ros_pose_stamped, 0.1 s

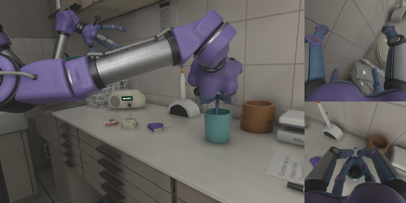R 811 -389 143, 56 62 -55, 29 -77 -57, 16, tips 0 -20 178, 19 3 178, 2 16 177, -17 -1 176. L 616 258 331, 84 0 -54, 0 -100 0, 195, tips 0 110 179, 110 0 179, 0 -110 179, -110 0 179. Camera 421 -902 258, 32 93 -21, 94 -34 -6
right_pose: {position: {x: 0.8114, y: -0.3888, z: 0.1430}, orientation: {x: -0.879, y: -0.037, z: -0.332, w: 0.340}}
right_gripper: {position: 0.0157}
right_thumb: {thumb_x: 0.0000, thumb_y: -0.0197, thumb_z: 0.1781}
right_index: {index_x: 0.0187, index_y: 0.0026, index_z: 0.1780}
right_middle: {middle_x: 0.0016, middle_y: 0.0156, middle_z: 0.1765}
right_ring: {ring_x: -0.0167, ring_y: -0.0015, ring_z: 0.1764}
left_pose: {position: {x: 0.6161, y: 0.2581, z: 0.3311}, orientation: {x: 0.878, y: 0.000, z: 0.479, w: 0.000}}
left_gripper: {position: 0.1954}
left_thumb: {thumb_x: 0.0000, thumb_y: 0.1098, thumb_z: 0.1788}
left_index: {index_x: 0.1099, index_y: 0.0000, index_z: 0.1788}
left_middle: {middle_x: 0.0000, middle_y: -0.1099, middle_z: 0.1788}
left_ring: {ring_x: -0.1099, ring_y: 0.0000, ring_z: 0.1788}

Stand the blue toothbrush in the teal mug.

right_pose: {position: {x: 0.8004, y: -0.4013, z: 0.1565}, orientation: {x: -0.878, y: -0.037, z: -0.333, w: 0.341}}
right_gripper: {position: 0.0350}
right_thumb: {thumb_x: 0.0000, thumb_y: -0.0298, thumb_z: 0.1785}
right_index: {index_x: 0.0297, index_y: 0.0006, index_z: 0.1785}
right_middle: {middle_x: 0.0005, middle_y: 0.0272, middle_z: 0.1780}
right_ring: {ring_x: -0.0272, ring_y: -0.0005, ring_z: 0.1779}
left_pose: {position: {x: 0.6160, y: 0.2582, z: 0.3312}, orientation: {x: 0.878, y: 0.000, z: 0.479, w: 0.000}}
